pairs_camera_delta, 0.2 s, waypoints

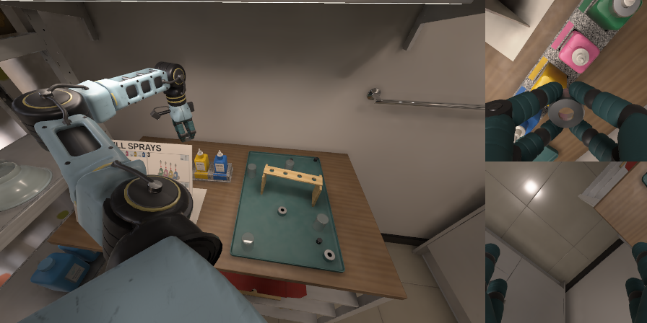R 505 156 201, 0 73 68, -58 -56 60, 112, tips 19 -66 131, 19 66 131, -19 66 131, -19 -66 131. L -213 -97 701, 1 73 68, -53 -57 62, 4, tips 19 10 130, 19 -11 130, -19 -10 130, -19 10 130. Base. Head 55 43. Camera 606, 0 -73 -68

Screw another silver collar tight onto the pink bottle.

R: position x=+0 y=+0 z=+0 rotation rx=-0.1 ry=+0.0 rz=+0.0 index index_x=+0 index_y=+0 index_z=+0 middle middle_x=+0 middle_y=+0 middle_z=+0 ring ring_x=+0 ring_y=+0 ring_z=+0 | L: position x=-23 y=+9 z=+21 rotation rx=+0.5 ry=-6.7 rz=-5.5 grip=-4 thumb thumb_x=-1 thumb_y=-9 thumb_z=-4 index index_x=+0 index_y=+13 index_z=-6 middle middle_x=+0 middle_y=+15 middle_z=-7 ring ring_x=+0 ring_y=-14 ring_z=-7 | base forward=+0 left=+0 turn_left=+0.0
